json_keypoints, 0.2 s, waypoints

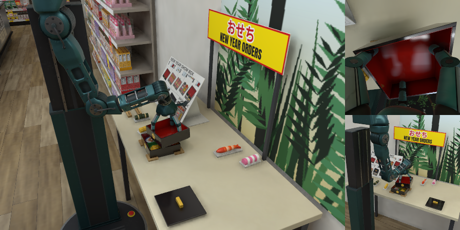R 115 388 96, 6 4 -100, 82 -58 3, 127, tips 0 -69 154, 64 37 154, -63 37 155. Base. Camera 1171 14 810, -81 31 -49, 36 93 -2
{"arm": {"points": [108.5, 383.6, 215.4, 55.3, 430.4, 93.6, 175.5, 345.3, 97.6], "thumb": [0.0, -69.1, 154.1], "index": [63.7, 36.8, 154.4], "middle": [-63.5, 36.7, 154.5]}, "base": [0.0, 0.0, 0.000]}

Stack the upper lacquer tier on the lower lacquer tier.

{"arm": {"points": [96.3, 362.0, 206.5, 37.2, 420.3, 85.9, 157.4, 303.3, 87.1], "thumb": [0.0, -90.6, 146.8], "index": [78.1, 45.4, 148.3], "middle": [-78.0, 45.4, 148.4]}, "base": [-0.1, 0.0, 0.000]}
